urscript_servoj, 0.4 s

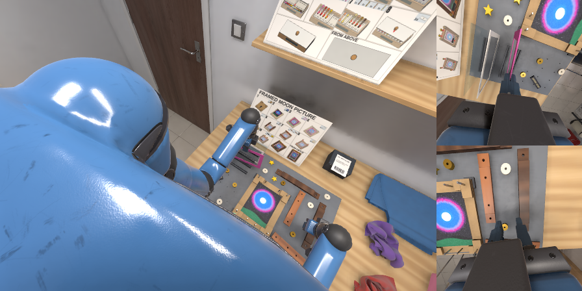R joints -3 -15 114 1 -86 -10, 397 -197 124, 24 3 -97, 22 -98 3, 30. L joints 4 10 102 5 -112 -79, 483 229 194, -1 -8 -100, -97 -24 3, 1. Torso joints 802. Base. Camera 80 46 932, 38 35 -86, 68 -74 0
servoj([-0.0468, -0.2545, 1.9889, 0.0157, -1.4923, -0.1753]) # right
rq_move(174) # right
servoj([0.0782, 0.1690, 1.7759, 0.0874, -1.9613, -1.3769]) # left
rq_move(253) # left
set_torso([0.802])
set_base([0.000, 0.000, 0.0000])

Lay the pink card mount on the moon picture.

servoj([0.1163, 0.1110, 1.8393, 0.3220, -1.9851, -0.9873]) # left
rq_move(255) # left
set_base([0.000, 0.000, 0.0002])
